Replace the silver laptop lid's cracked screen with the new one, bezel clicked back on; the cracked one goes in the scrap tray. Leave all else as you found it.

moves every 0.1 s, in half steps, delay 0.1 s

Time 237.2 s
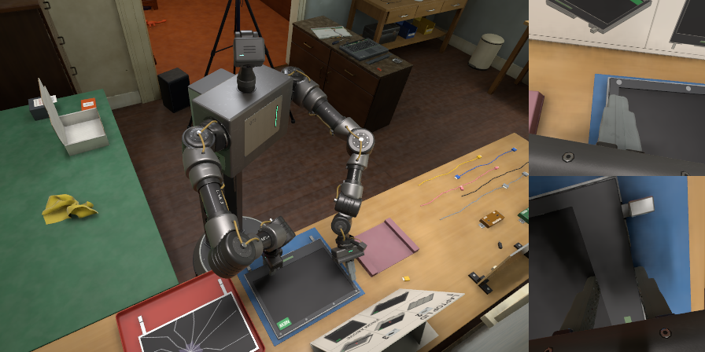C547 R520804406501600500452500588041e490703363 L599796393525572436407500464000e601708486

R498508502 L498532502
R498510500 L500526502
R498514500 L500520500
R498518500 L500522500
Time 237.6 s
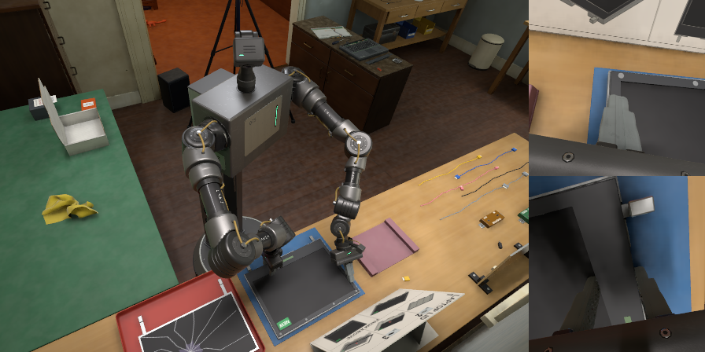C547 R520804406501600500452500588041e490703363 L599801393524572435407499464000e600712486

R498518500 L500520500
R498518502 L500518500
hold
hold
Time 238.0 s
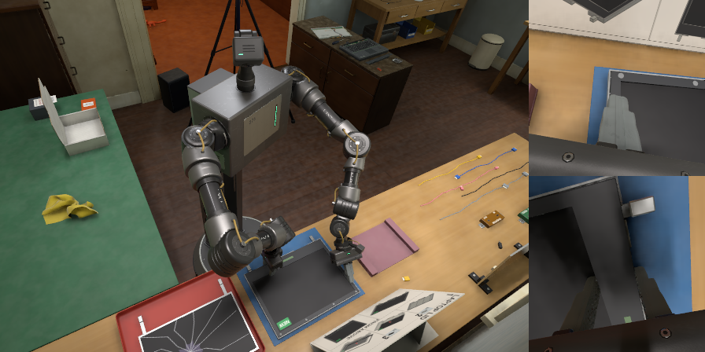C547 R520804406501600499452501588041e490704363 L599802393525571434407499464000e600713486

R498508502 L500504500
R498498502 L500488500
R498492502 L502474498
R498486502 L502462496
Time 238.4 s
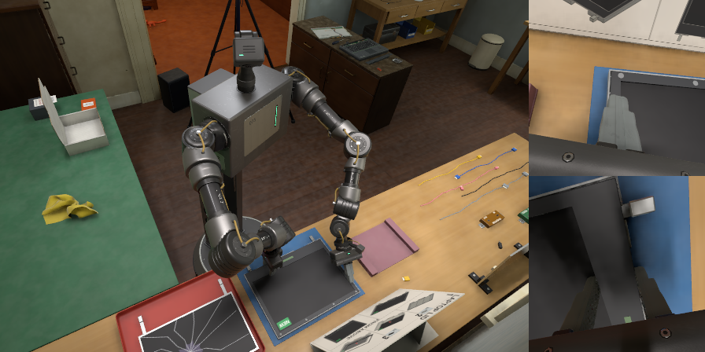C547 R520804406501600499452501588041e490704363 L599801393524572435407499464000e600712486

R498486502 L500470498
hold
hold
hold
